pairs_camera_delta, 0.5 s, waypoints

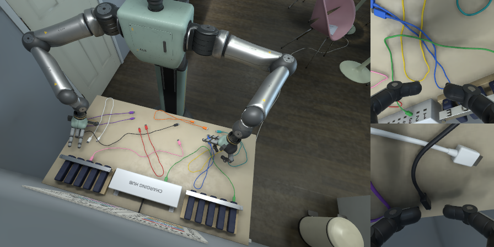R -629 57 1008, -41 66 63, 14 73 -67, 25, tips 0 -22 129, 23 102 129, 0 20 131, -23 101 130. L 171 158 861, -24 58 78, 58 73 -36, 25, tips 0 23 129, 23 -103 129, 0 -20 131, -23 -103 129. Base. Camera 966, 5 -46 -89

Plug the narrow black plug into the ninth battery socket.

R: position x=+1 y=-6 z=-15 rotation rx=+9.0 ry=+1.1 rz=+6.4 grip=-1 thumb thumb_x=+0 thumb_y=+0 thumb_z=+0 index index_x=+0 index_y=+0 index_z=+0 middle middle_x=+0 middle_y=+0 middle_z=+0 ring ring_x=+0 ring_y=+1 ring_z=-1 | L: position x=+1 y=+1 z=+0 rotation rx=+0.1 ry=+0.0 rz=+0.0 grip=+1 thumb thumb_x=+0 thumb_y=+0 thumb_z=+0 index index_x=+0 index_y=+0 index_z=+0 middle middle_x=+0 middle_y=+0 middle_z=+0 ring ring_x=+0 ring_y=+0 ring_z=+0 | base forward=+0 left=+0 turn_left=+0.0
